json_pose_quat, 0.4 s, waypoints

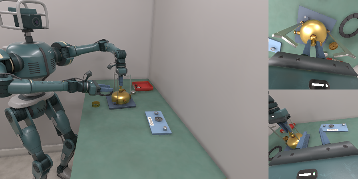R 561 97 203, 58 79 -21, 81 -59 0, 40. L 502 313 151, 0 0 -100, -74 67 0, 17. Base. Camera 1127 -662 590, -43 82 -38, 88 48 4
{"right": {"position": [0.561, 0.097, 0.203], "rotation": [0.285, -0.693, -0.351, -0.562], "gripper": 0.040}, "left": {"position": [0.502, 0.313, 0.151], "rotation": [0.000, 0.406, -0.914, 0.000], "gripper": 0.017}, "base": [0.000, 0.000, 0.000]}

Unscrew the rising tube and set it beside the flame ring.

{"right": {"position": [0.561, 0.097, 0.202], "rotation": [0.285, -0.693, -0.352, -0.561]}, "left": {"rotation": [0.001, 0.249, -0.968, 0.000], "gripper": 0.000}}
